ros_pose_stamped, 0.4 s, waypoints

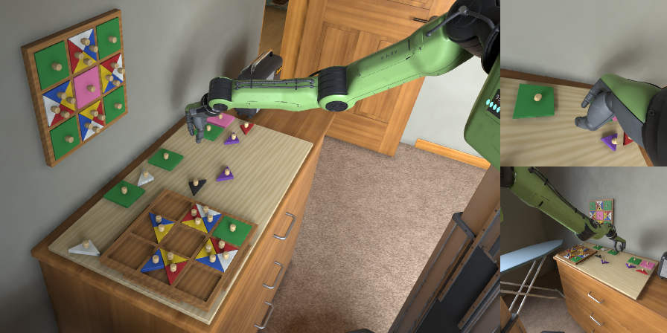R 492 -601 75, -1 -3 -100, 28 -96 3, 13, tips 15 27 125, 15 66 126, 7 44 74, -10 40 66. Base. Camera 721 439 802, -29 -73 -61, -95 29 11
pose: {position: {x: 0.4920, y: -0.6014, z: 0.0755}, orientation: {x: 0.990, y: 0.143, z: -0.009, w: 0.014}}
gripper: {position: 0.0130}
thumb: {thumb_x: 0.0152, thumb_y: 0.0273, thumb_z: 0.1246}
index: {index_x: 0.0148, index_y: 0.0664, index_z: 0.1259}
middle: {middle_x: 0.0066, middle_y: 0.0441, middle_z: 0.0739}
ring: {ring_x: -0.0101, ring_y: 0.0402, ring_z: 0.0657}
base: {forward: 0.0000, left: 0.0000, turn_left: 0.000}

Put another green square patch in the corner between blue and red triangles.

pose: {position: {x: 0.4915, y: -0.6011, z: 0.0761}, orientation: {x: 0.990, y: 0.143, z: -0.008, w: 0.014}}
gripper: {position: 0.0128}
thumb: {thumb_x: 0.0153, thumb_y: 0.0270, thumb_z: 0.1246}
index: {index_x: 0.0145, index_y: 0.0662, index_z: 0.1259}
middle: {middle_x: 0.0066, middle_y: 0.0441, middle_z: 0.0734}
ring: {ring_x: -0.0101, ring_y: 0.0402, ring_z: 0.0653}
base: {forward: 0.0608, left: -0.0051, turn_left: -0.171}
